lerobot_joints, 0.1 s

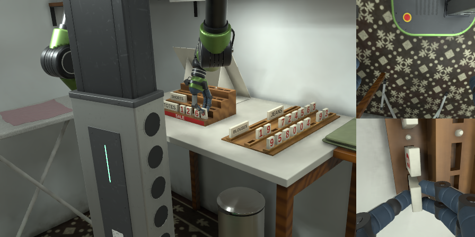R joints -38 21 66 21 -105 50, 458 94 928, 20 -4 -98, 96 -17 20, 5, tips 0 -11 144, 12 12 146, -12 11 146. L joints -4 -34 89 -1 -93 -1, 92 222 773, 2 -1 -100, -100 9 -3, 126, tips 0 75 145, 12 -74 147, -12 -74 147. Torso joints 816. Base. Camera -772 -704 1398, 75 57 -33, 59 -81 -7
{"right_j1.pos": -37.8, "right_j2.pos": 20.7, "right_j3.pos": 65.8, "right_j4.pos": 21.3, "right_j5.pos": -105.2, "right_j6.pos": 50.3, "right_grip.pos": 4, "right_thumb_x.pos": 0.0, "right_thumb_y.pos": -11.2, "right_thumb_z.pos": 144.2, "right_index_x.pos": 11.5, "right_index_y.pos": 11.5, "right_index_z.pos": 146.2, "right_middle_x.pos": -11.5, "right_middle_y.pos": 11.0, "right_middle_z.pos": 146.5, "left_j1.pos": -4.1, "left_j2.pos": -34.4, "left_j3.pos": 89.0, "left_j4.pos": -0.7, "left_j5.pos": -93.1, "left_j6.pos": -1.1, "left_grip.pos": 100, "left_thumb_x.pos": 0.0, "left_thumb_y.pos": 75.2, "left_thumb_z.pos": 145.4, "left_index_x.pos": 11.5, "left_index_y.pos": -74.1, "left_index_z.pos": 146.5, "left_middle_x.pos": -11.5, "left_middle_y.pos": -74.1, "left_middle_z.pos": 146.5, "t1.pos": 815.9, "forward.pos": 0.0, "left.pos": 0.0, "turn_left.pos": 0.0}

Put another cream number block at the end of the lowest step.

{"right_j1.pos": -37.8, "right_j2.pos": 20.9, "right_j3.pos": 64.1, "right_j4.pos": 21.0, "right_j5.pos": -103.9, "right_j6.pos": 49.7, "right_grip.pos": 0, "right_thumb_x.pos": 0.0, "right_thumb_y.pos": 15.1, "right_thumb_z.pos": 129.5, "right_index_x.pos": 11.5, "right_index_y.pos": -12.2, "right_index_z.pos": 133.4, "right_middle_x.pos": -11.5, "right_middle_y.pos": -14.9, "right_middle_z.pos": 132.5, "left_j1.pos": -4.1, "left_j2.pos": -34.4, "left_j3.pos": 89.0, "left_j4.pos": -0.7, "left_j5.pos": -93.1, "left_j6.pos": -1.1, "left_grip.pos": 100, "left_thumb_x.pos": 0.0, "left_thumb_y.pos": 75.2, "left_thumb_z.pos": 145.4, "left_index_x.pos": 11.5, "left_index_y.pos": -74.1, "left_index_z.pos": 146.5, "left_middle_x.pos": -11.5, "left_middle_y.pos": -74.1, "left_middle_z.pos": 146.5, "t1.pos": 815.9, "forward.pos": 0.0, "left.pos": 0.0, "turn_left.pos": 0.0}
